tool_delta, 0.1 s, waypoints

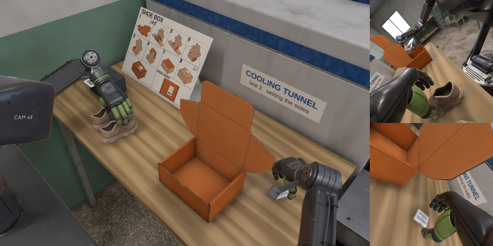R 289 725 524, 15 98 11, -27 -7 96, 54, tips 15 12 125, 21 81 125, 4 81 125, -12 81 121, -28 84 109. L -240 701 782, 12 98 -13, -66 18 73, 48, tips 15 -15 124, 21 -78 126, 4 -78 126, -13 -79 122, -28 -76 109. Base. Camera 770, 0 67 74, 100 0 0

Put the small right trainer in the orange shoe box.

R501500499500501500499t500501500m500500500 L500505525499500499473t500490500i500509500m500509500r500511500l500505500 B500500500
